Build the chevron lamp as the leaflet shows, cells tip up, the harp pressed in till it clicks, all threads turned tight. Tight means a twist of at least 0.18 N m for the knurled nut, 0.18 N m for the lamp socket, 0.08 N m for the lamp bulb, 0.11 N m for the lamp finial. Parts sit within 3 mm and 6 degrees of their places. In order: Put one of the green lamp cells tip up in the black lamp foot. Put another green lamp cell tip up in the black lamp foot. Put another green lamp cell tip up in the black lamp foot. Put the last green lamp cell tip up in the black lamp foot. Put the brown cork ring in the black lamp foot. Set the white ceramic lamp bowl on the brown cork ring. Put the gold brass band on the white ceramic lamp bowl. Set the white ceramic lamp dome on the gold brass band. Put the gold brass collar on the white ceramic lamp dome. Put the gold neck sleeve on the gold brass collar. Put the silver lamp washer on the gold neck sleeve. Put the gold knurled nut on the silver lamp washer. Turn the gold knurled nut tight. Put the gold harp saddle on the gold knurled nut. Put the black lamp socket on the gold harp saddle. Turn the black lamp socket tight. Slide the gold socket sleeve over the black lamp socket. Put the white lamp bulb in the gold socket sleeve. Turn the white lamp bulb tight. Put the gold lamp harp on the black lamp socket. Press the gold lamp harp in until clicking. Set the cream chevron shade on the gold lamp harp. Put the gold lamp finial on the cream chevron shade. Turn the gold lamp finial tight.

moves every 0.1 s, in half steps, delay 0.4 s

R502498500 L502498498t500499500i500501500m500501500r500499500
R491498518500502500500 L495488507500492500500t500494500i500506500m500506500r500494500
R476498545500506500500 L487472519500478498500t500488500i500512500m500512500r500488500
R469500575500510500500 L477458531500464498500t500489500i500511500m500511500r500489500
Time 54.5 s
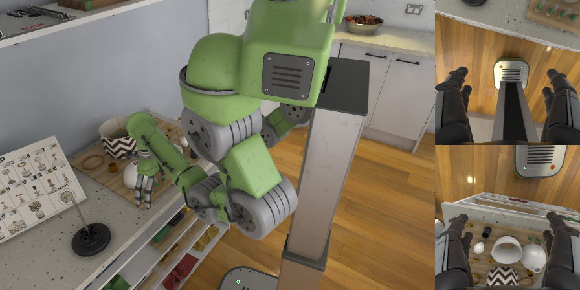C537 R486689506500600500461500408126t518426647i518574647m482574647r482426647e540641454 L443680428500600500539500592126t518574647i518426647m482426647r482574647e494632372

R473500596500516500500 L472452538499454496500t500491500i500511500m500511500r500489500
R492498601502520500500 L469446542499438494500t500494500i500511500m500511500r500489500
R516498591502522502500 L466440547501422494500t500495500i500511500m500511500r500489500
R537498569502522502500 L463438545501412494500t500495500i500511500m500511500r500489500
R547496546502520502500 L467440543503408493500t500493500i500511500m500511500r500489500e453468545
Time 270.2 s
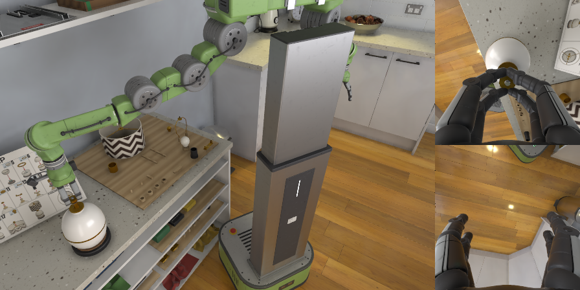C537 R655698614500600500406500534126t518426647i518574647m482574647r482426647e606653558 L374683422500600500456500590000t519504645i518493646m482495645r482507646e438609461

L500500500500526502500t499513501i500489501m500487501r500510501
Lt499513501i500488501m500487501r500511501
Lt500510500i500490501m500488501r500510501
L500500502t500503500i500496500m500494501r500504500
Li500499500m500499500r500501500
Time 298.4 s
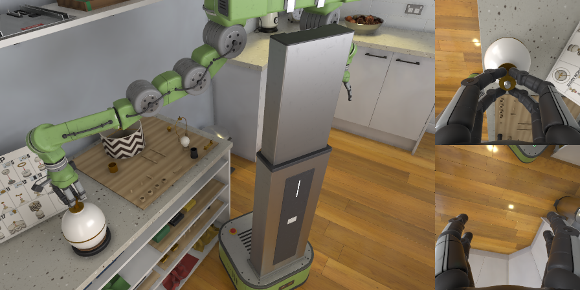C537 R655698614500600500406500534126t518426647i518574647m482574647r482426647e606654558 L374685422500600500417500556012t519515646i518487646m482486646r482514646e439612462

L502498500500462500500
L502498500500430500500
L502498502500404500500
L502498502500390500500
L502498502500388500500
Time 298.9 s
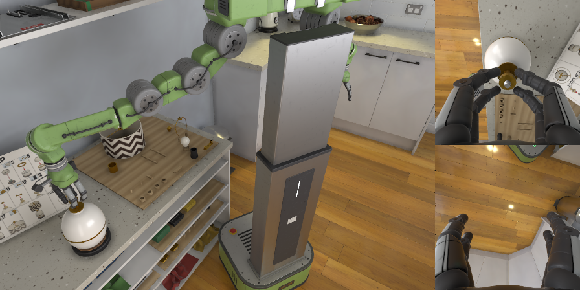C537 R655698614500600500406500534126t518426647i518574647m482574647r482426647e606654558 L374685422500600500412500548021t518519646i518481646m482481646r482519647e439613462

L502498500500388500500
L502500500500386500500
L502498500500386500500
L502496502500388500500
L504498501500388500500
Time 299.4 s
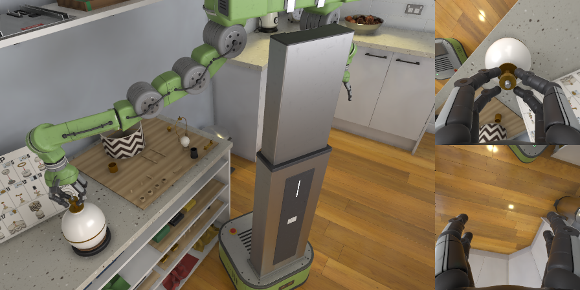C537 R655698614500600500406500534126t518426647i518574647m482574647r482426647e606654558 L374685422500600500407500462021t518519646i518482646m482481647r482519647e439615462

L502498502500388500500
L502498500500388500500
L502498500500388500500
L502498500500388500500
L502498502500392500500t500498500i500502500m500503500r500497500
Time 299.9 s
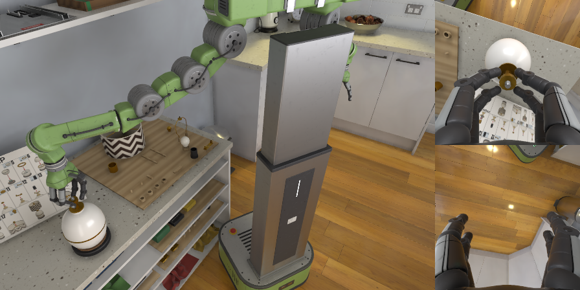C537 R655698614500600500406500534126t518426647i518574647m482574647r482426647e606654558 L374685422500600500485500401021t518519646i518482646m482481647r482519647e440618462

L502498502500416500500t500495500i500504500m500505500r500495500
L502498502500446500500i500504500m500505500
L502496500500474500500t500495500i500504500m500505500r500495500
Lt500495500i500504500m500505500r500495500
Lt500495500i500504500m500505500r500495500
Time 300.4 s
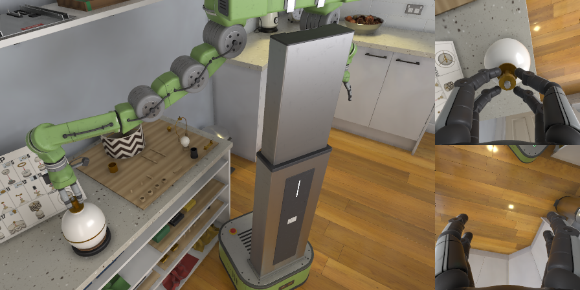C537 R655698614500600500406500534126t518426647i518574647m482574647r482426647e606654558 L374685422500600500574500433019t518518646i518482646m482483647r482518647e440618462

Lt500495500i500505500m500506500r500495500
L502498502500510500500t500495500i500505500m500506500r500495500
L502500502500550500500t500495500i500505500m500507499r500494500
L502500502500592500500i500505500
L502500502500614500500t500497499i500504499m500506498r500495498
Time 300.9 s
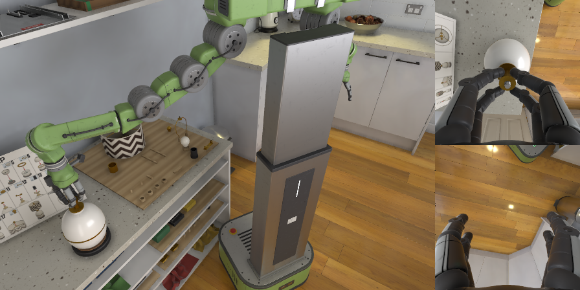C537 R655698614500600500406500534126t518426647i518574647m482574647r482426647e606654558 L374685422500600500584500446005t518510647i518488646m482489647r482511647e439618462

L502500502500616500500t500494497i500509496m500510495r500490495
L502500502500596500500t499493496i500511494m500512494r500488494
L502500502500572500500
L504498501500560500500
L502498502500558500500i500509496
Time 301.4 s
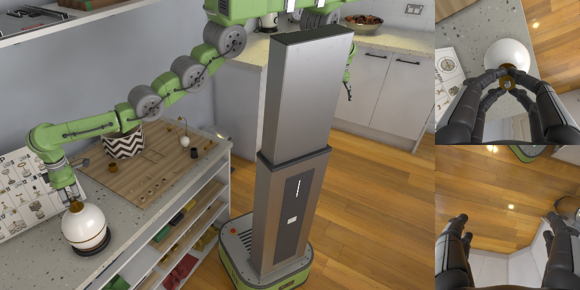C537 R655698614500600500406500534126t518426647i518574647m482574647r482426647e606654558 L374685422500600500534500406000t519507647i518491647m482492648r482509648e439617462

L502498502500558500500
L502496502500554502500
L502498502500542502500t499496498i500506497m500507497r500492496
L502498502500528500500t499495498i500507497m500508497r500491496
L502498502500520500500i500506497m500507497r500492496
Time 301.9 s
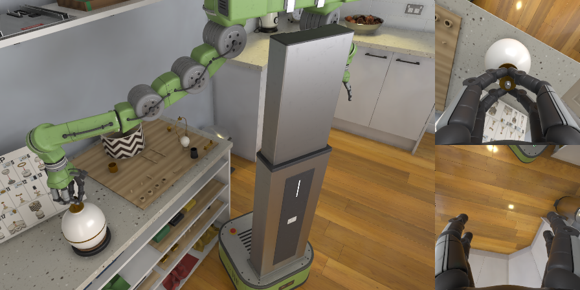C537 R655698614500600500406500534126t518426647i518574647m482574647r482426647e606654558 L374685422500600500471500404000t519506646i518493646m482494646r482508647e439617462

L502498502500518500500
L502498502500518500500
L502496500500522500500m500508497
L502496502500534500500i500508497m500509496r500490496
L502498502500546500500i500507498m500508497r500491497
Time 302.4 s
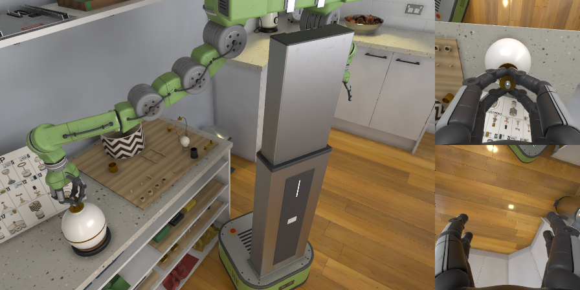C537 R655698614500600500406500534126t518426647i518574647m482574647r482426647e606654558 L374685422500600500443500418000t519506646i518492646m482494647r482508647e440617462

L502498502500540500500m500507497r500492497
L502496502500528500500i500508497m500508496r500491496
L502498502500520500500i500507497m500507497r500492496
L502498502500520500500
L502498502500520500500
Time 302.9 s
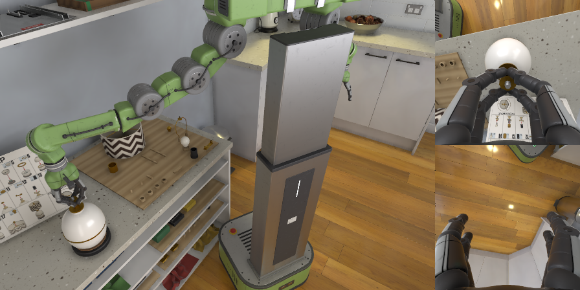C537 R655698614500600500406500534126t518426647i518574647m482574647r482426647e606654558 L374685422500600500421500438000t519506646i518492647m482494647r482508647e439616462

L502498502500522502500
L502498502500534502500
L502498502500548500500
L502498502500556500500
L502496502500556500500
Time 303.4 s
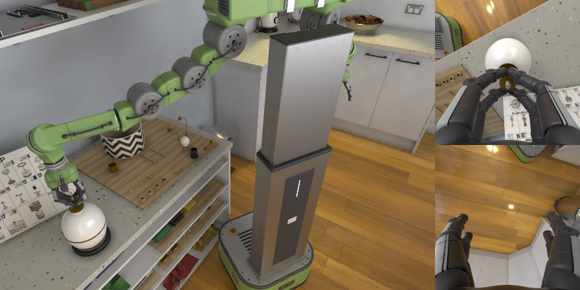C537 R655698614500600500406500534126t518426647i518574647m482574647r482426647e606654558 L374685422500600500411500455000t519506646i518492647m482494647r482508647e439615462

L502496502500556500500
L502498502500554500500
L502496502500542502500i500508496m500509496r500490496
L502496502500528502500t499496498i500507497m500507497r500491497
L502496502500522500500m500507497
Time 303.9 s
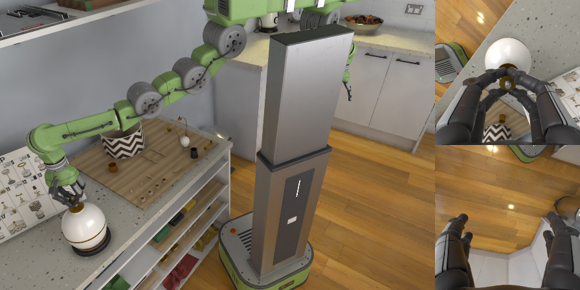C537 R655698614500600500406500534126t518426647i518574647m482574647r482426647e606654558 L374685422500600500400500498000t519506646i518492647m482494647r482508647e439614462

L502498502500520500500t499495497i500508496m500508496r500490495
L502498502500518500500t499494497i500509496m500509496r500489495
L502496502500522500500i500510496r500488495
L502496502500536500500m500509496
L502496502500546500500
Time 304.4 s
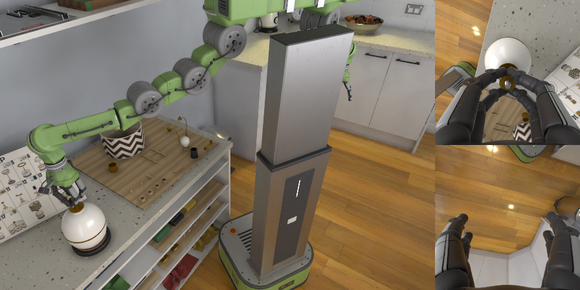C537 R655698614500600500406500534126t518426647i518574647m482574647r482426647e606654558 L374685422500600500404500529000t519506646i518492647m482495646r482509647e439614462

L502496502500540502500
Re500498500 L502496502500528502500e502508502
L502496502500522500500
L502496502498520500500
L502496502498518500500
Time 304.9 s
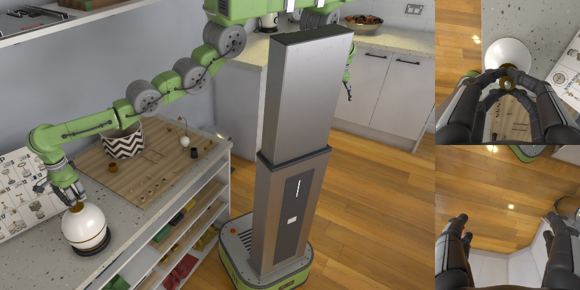C537 R655698614500600500406500534126t518426647i518574647m482574647r482426647e606654558 L374685422500600500417500556000t519505646i518491647m482495646r482508647e439613462

L502498502500500500500
hold
hold
hold
hold
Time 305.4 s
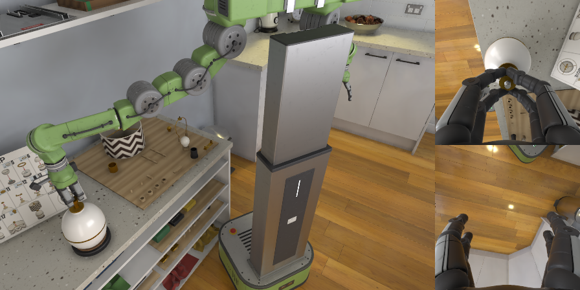C537 R655698614500600500406500534126t518426647i518574647m482574647r482426647e606654558 L374685422500600500428500569000t519504646i518491647m482495646r482508647e439613462

L502498502500504500500
L502496502500518500500
L503496504500534500500
L501496504500540502500
L501496504500536502500
R502502502 L502496502500526500500
